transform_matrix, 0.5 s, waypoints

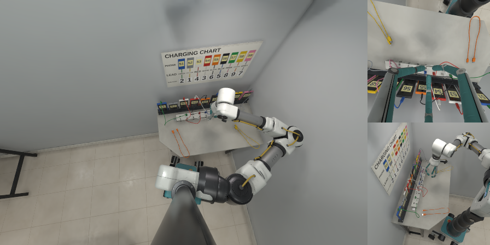R 444 -110 224, 10 5 -99, 2 100 5, 23, tips 0 -18 199, 15 9 200, -15 9 200. Base. Camera 37 2 1077, 35 8 -93, 20 -98 0
matrix: -0.994 0.019 0.104 0.444 0.024 0.999 0.048 -0.110 -0.103 0.050 -0.993 0.224; gripper: 0.023; thumb: 0.000 -0.018 0.199; index: 0.015 0.009 0.200; middle: -0.015 0.009 0.200
base: 0.000 0.000 0.000

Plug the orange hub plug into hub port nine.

matrix: -0.991 -0.064 0.119 0.351 -0.055 0.996 0.076 0.064 -0.124 0.068 -0.990 0.139; index: 0.016 0.009 0.200; middle: -0.015 0.009 0.199
